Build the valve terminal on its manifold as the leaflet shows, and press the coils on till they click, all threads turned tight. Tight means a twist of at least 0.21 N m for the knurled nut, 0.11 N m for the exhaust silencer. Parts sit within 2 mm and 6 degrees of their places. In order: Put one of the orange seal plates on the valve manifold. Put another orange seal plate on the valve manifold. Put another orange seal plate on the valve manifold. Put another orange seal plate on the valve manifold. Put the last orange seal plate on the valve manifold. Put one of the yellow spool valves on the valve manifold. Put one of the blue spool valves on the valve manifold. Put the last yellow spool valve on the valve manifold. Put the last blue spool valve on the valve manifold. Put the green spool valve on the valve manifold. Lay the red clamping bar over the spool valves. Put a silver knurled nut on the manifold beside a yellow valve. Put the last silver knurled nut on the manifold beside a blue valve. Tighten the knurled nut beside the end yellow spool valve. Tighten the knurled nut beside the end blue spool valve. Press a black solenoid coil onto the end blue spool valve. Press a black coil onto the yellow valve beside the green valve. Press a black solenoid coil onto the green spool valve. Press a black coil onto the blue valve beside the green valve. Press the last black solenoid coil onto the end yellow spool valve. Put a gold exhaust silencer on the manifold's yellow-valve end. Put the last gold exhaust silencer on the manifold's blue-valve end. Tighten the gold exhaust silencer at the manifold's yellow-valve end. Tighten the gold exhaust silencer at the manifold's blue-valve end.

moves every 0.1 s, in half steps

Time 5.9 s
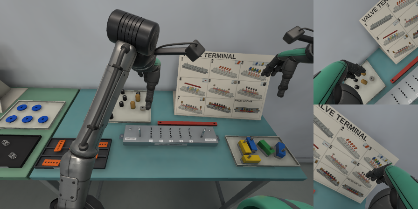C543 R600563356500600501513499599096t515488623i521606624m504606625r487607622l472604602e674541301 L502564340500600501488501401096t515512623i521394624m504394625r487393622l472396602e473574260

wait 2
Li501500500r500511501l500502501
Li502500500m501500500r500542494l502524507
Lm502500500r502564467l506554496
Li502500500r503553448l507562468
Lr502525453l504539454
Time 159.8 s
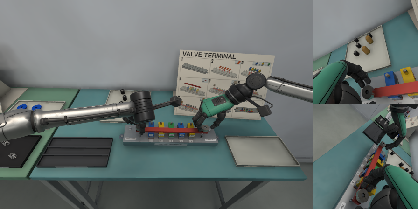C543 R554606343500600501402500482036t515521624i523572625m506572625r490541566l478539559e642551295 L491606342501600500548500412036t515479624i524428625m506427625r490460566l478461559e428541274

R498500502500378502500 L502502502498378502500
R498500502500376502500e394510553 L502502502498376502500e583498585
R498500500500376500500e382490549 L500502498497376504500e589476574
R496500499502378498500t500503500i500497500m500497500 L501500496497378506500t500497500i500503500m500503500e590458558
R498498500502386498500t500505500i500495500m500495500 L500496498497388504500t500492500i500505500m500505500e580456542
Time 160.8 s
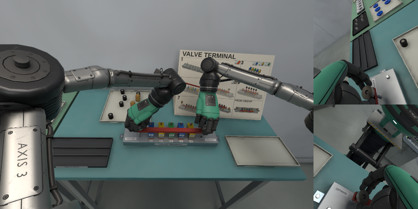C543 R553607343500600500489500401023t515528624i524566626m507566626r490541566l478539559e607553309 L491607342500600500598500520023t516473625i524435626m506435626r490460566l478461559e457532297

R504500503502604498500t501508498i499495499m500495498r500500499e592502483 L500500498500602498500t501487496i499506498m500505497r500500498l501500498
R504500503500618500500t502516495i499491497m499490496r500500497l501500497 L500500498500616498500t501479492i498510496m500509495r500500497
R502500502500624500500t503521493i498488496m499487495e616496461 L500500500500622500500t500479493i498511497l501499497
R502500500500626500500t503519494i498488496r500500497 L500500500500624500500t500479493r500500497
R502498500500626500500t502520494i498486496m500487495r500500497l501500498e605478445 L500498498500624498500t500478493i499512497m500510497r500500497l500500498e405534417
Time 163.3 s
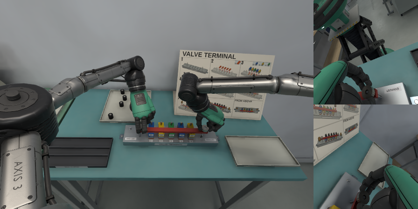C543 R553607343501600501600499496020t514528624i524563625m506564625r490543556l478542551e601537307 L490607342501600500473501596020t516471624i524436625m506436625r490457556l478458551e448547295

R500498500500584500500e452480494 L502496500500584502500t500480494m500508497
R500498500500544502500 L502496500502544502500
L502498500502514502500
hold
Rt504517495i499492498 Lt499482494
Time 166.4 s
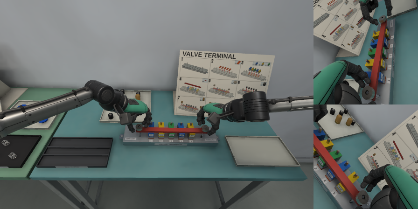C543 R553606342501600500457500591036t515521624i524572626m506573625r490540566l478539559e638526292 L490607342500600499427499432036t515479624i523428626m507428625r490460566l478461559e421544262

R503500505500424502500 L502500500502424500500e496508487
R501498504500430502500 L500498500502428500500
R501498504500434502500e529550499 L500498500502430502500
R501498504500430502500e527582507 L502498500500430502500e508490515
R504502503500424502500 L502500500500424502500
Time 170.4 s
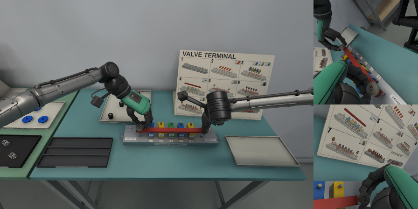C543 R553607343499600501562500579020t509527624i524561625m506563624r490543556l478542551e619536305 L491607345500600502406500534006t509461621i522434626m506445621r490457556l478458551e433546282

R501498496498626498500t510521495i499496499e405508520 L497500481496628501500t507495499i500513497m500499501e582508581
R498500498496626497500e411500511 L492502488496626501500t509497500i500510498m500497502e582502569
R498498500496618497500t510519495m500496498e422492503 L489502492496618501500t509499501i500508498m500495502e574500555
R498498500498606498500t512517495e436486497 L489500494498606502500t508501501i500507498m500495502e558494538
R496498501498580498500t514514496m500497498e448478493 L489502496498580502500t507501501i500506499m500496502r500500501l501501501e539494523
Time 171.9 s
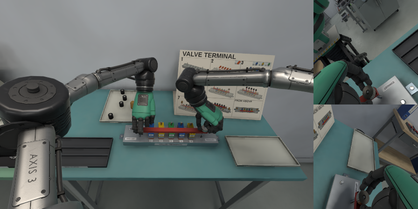C543 R553607343500600501595500468023t507528623i524566625m506566625r490543556l478542551e595534307 L491607342500600500502500600024t509473624i524433626m506436625r490458558l478459553e454545298

Rt501497500i500504500m500504500 Lt502504500i500495499m500495500r500500502l500500501
Lt504502500i499497499m501494500r500502503l500500503
Rm500501500 Lt505501501r500502504l501502505
Rt504499501r500499502l500499504 Li500501500m501498501r500502504
Rt505499501r500498506l500499503 Li500501500
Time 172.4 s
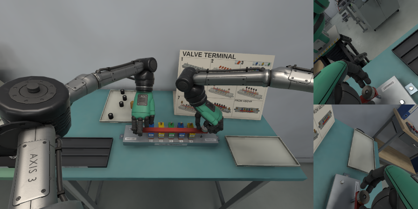C543 R553607343500600501595500468029t508525623i524570626m506569625r490543556l478541551e595534307 L490607342500600500502500600032t513476624i524429625m506429625r490460562l479460557e454545298

Rt506499501m500501500r500498504l501498506 Lt501500500m500501500r500500502l500500502
R500500498500480500500r500498506l501499504 L500500498500482500500t501500500r500500502
R500498500500436500500i499499500r500499505l500500503e514470490 L502498498500444500500
R500496500502400500500t501505500i499494500m500496500r500499505l500500503 L500498498500412500500t501495500i500505500m500505500r500499502
R500496498502386500500r500500503 L498498498500400500500e442504462
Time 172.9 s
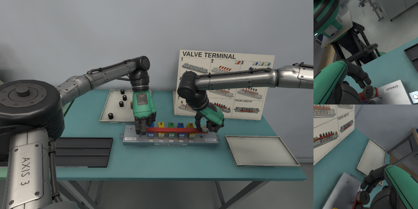C543 R553607343499600500600501507029t514525624i524569626m506569625r490540565l478540558e598529305 L491607342500600500468500595029t515475624i524431625m506431625r490460565l479461559e449546296

R501498496500404500500i500494500m500496500 L498498498500416500500i500505500
R500498498500448500500t500499500i500496500m500496500 L500498500500454500500t500499500i500501500m499500500
Rt500506499i500496499m500498500 L502498500t502487496i499506498m500505498r500500498l500500499
Rt502522493i498488496m500491496r500500497l501500498 L502500500500498498500t503473491i498512496m499511495r500500497l500500497
R500500500500522500500t504535485i498483493m499486493e486502502 L500500498500518498500t504466486i498516494m499515493l501500497
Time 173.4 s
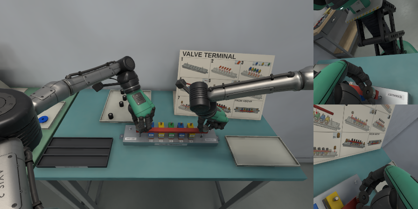C543 R553607343499600500587500549021t515528624i524564626m506565625r490540566l479539559e604525304 L490607342500600500435500576021t515472624i524435625m506436624r490460565l479461558e442547291

R500500500500566498500t504533486r500500497l501500497 L500498498500556498500t504468487r500500497
R500500500500602498500t505531487i498484494r500500497l501500497 L502498498500588500500t504468487i498517494m500513495r500500497l501499498e554494538
R502498498498616500500t507529489i497486496r500500497 L500498498500602500500t502470488i498516495m501511496l500500498
R502498498498596500500t511526491i496488496m500486495r500500497l500500498e472534507 L500498498500586500500t499472489m501509496r499500497l500500498
R501498496498552500500t514523492i497491497m500487495r500500497l500500498 L498498498500546502500t497475490i497515495m501509496r499500497l500500498
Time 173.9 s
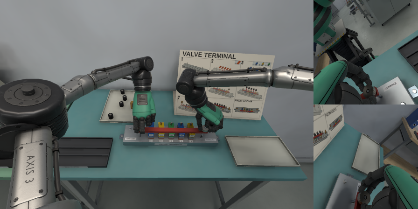C543 R553607343500600500598500481017t506531623i525560625m506566625r490540561l479540555e595533306 L491607342501600500490500599018t519470624i525435625m505438624r491460561l479460555e453546298

R499498494500516500500t517520494i497493497m500490496l500500498 Lt495478492i497515495m500508497l500499498
Rt517517496i498495498m500491497r500501497l500501498 Lt494480493i497514495m500507497r500499497l500499498
Rt516514496i497494498m499492497l500501498 Lt494481493i498513496m500506497l500499498
R500498500t508508499i498496499m500496499r500500499l500500499 Lt496489497i499507498m501503499r500500499l500500499
Rt499501500i500499500m500499500r500499501l500499501 Lt500499500i500501500m501500500r500501501l500501501
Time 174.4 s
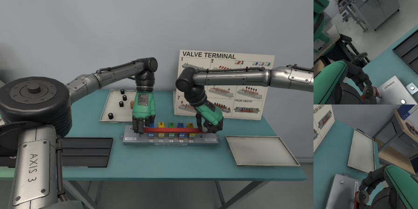C543 R553607343500600500595500468019t509530623i525563625m506565625r490541558l479540552e594533306 L491607342500600500501500600019t519471624i523435625m505438624r490459557l478459552e454545298

Rt498500500i501500500m500501500 Lt501500500i501499500m500499500l500500501
Rt499499500i500501500m500502500 Lt500501500i500498500m500498500l500500501
Rt500499500i500502500m500503500 Lt500501500i500498500m500498500r500500501
Rt501498500i500502500m500503500 Lt500502500i500497500m500497500
Rt503495500i499505500m500505500r500500502l501500502 Lt500503499m500497500
Rt505496500m500503500l500500503 Lm500497500
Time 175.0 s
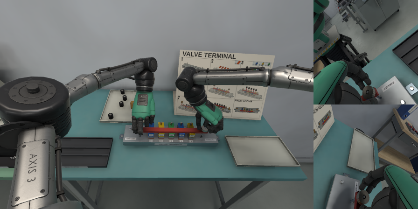C543 R553607343500600500595500468027t508526624i525567625m506570625r491539559l479539554e594533306 L490607342500600500501500600027t520474624i524431625m505434624r490460559l478459553e454545298

Rt506497501m500501500r500501504l500500503 Lt499502500r500500502l501500502
Rt505499501i499501500m500499500r500501504l500500503 Lt497501501r500499503l501502503
Lt496500501m501499501r500500504l501502503
Rm500499500l500500502 Lm501499501r500500504l501502503
R500500500500480500500r499500502l500500502 L500500498500482500500t498500500r500500504l500500502
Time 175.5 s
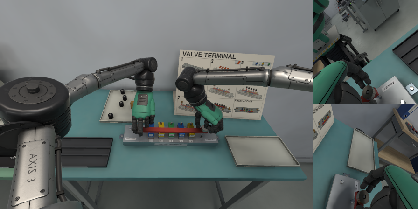C543 R553607343500600500595500468032t514523625i524570626m506570625r491540564l479539558e594533306 L491607342500600500501500600030t517476625i524430625m506431625r490460563l479462556e454545298

R500500500502436500500 L500500498500444500500m500499500r500500502l500500502
R500498500502400500500t501506500i500495500m500496500e532460489 L500500500500412500500t499494500i500505500m500505500r500500502l500499502e454502472
R498498498502384500500r500500501 L498498500500400500500t499495500
R501498496500404500500t501506500i500494500m500496500 L498496500500416500500t499495500i500505500m500505500
R500496498500448500500t500501500i500496500m500495500 L500496500500454500500t500495499m500503499
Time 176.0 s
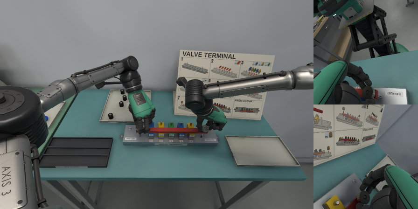C543 R553607343500600500590500543024t515528625i524566626m506567625r490540566l478539560e603526304 L490607342500600500440500580024t514473625i524434626m507434626r490460566l479461559e444547292

Rt501512496i499494498m500495498r500500499l501500499 L502500500500484500500t502482494i499508497m499508496r500499498l500500499
Rt501524492i498488496m499490496r500500497l501500497 Lt503478492i498510496m499509495r500500497l501500497
R500500500500522500500t502527490i498488496m499490495e486502502 L500500498500518498500t503479493i498509497m499508497
R502498500500566500500t501525491m500490496r500500497 L502498498500558498500t503477492i498511497m500509497r500500497
R502498500500602500500t501519494i499492497m500492497r500500497l501500497e451534512 L502498498500588500500t503472489i498514495m500511495r500500497l500500498e554494538
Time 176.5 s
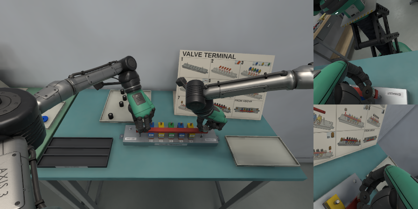C543 R553607343500600500592500540020t514530624i524563625m506565625r490540563l479539557e601526304 L490607342500600500441500581020t515471624i523435625m505436624r490460563l479461557e445547293

R502498498498616500500t505520493i499491497m500490496 L502498498500602500500t501471488i498515495m500511495l500500498
R503498496498596500500t510521494m499489496r500500497 L499498496500586500500t498472489m500509496r500500497l500500498
R501498494498552500500t513522493m499488495r500501497l500500498 L499498496500546500500t496474490r500500497l500499498
Ri498494499l500500498 Lt494474490m501508497l500499498
R499498496500502500500t516520494i497495499m500489496r500501497l500500498 L496498497t492475490m501507497r500499497l500499498
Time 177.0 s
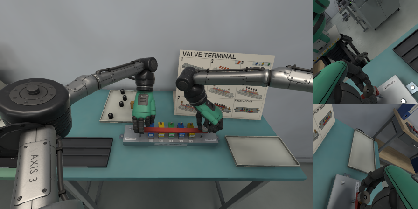C543 R553607343500600500595500468018t507530623i525561624m506566625r490540559l479539554e595534307 L491607342501600500501500600018t521470624i523433625m505439624r490460559l479460553e454546298

Rt516518494m500490496l500501498 Lt492476491i499516495m501506497l500499498
R500498498t509510498i498496498m500495498r500500499l500500499 Lt495486496i500509498m500504499r500500499l500500499
Rt499501500i501498499m499500500r500500501l500500501 Lt500499500i500501500m500501500r500501501l500500501
Rt498500500i501499499m499501500 Lt500501500i499499500m500499500
Rt499499500i501500500m500502500 Lt500501500i499498500
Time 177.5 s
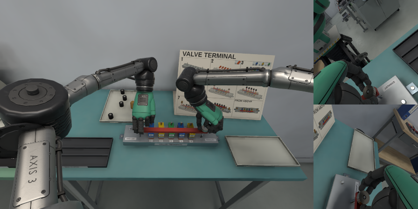C543 R553607343500600500595500468021t506529624i526563625m506567625r490541558l478540553e595534307 L491607342501600500501500600022t522472624i523433625m505437625r491460558l478459553e454546298

Rt500499500i500501500m500503500 Lt499501500i500497500m500498500
Rt501498500i500502500m500503500 Lt500501500i500497500m500498500
Rt501496500i500504500m500504500 Lt500502500i500498500m500497500
Rm500501500 Lt500502499i500501500m500498499
Rt501497500i499503500m500499500r500500501l500500501 Li500501500
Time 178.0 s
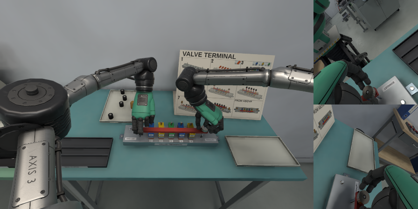C543 R553607343500600500595500468029t507525624i526567625m506571625r490541558l478540553e595534307 L491607342500600500501500600027t521474624i523431625m505434624r491460558l478459553e454546298

Rt504498500i499502500r500500502l500500503 Lt497501500m500498500r500500503l500500502
Rt506499500i498502500m500499500l500500503 Lt496501501i501500500m501497501r500500504l500500503
Rt506500500r500500502l500500503 Lt495501501r500501504l500501503
R500500500500482500500m501501500r500500502l500500503 L500500500500482500500i501499500r499499504l500500503e496494497
R500500500500444500500t503500500l500500502 L500500500500444502500r499499504
